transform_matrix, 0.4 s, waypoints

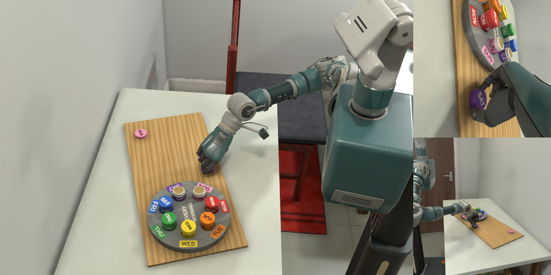R 432 -165 25, 36 -6 -93, 18 98 1, 22, tips 14 20 124, 15 71 125, 7 44 71, -10 40 63, -21 39 57. Base. Camera 185 805 1110, 18 -70 -69, -96 -26 1
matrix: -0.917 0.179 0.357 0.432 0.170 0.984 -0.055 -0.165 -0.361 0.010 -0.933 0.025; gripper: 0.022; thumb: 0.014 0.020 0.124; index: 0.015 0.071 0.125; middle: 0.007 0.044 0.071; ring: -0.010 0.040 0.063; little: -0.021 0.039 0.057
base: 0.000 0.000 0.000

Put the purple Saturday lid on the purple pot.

matrix: -0.922 0.157 0.355 0.435 0.150 0.988 -0.047 -0.157 -0.358 0.010 -0.934 0.047; gripper: 0.007; thumb: 0.016 0.029 0.123; index: 0.016 0.063 0.124; middle: 0.007 0.044 0.067; ring: -0.010 0.040 0.059; little: -0.021 0.040 0.054
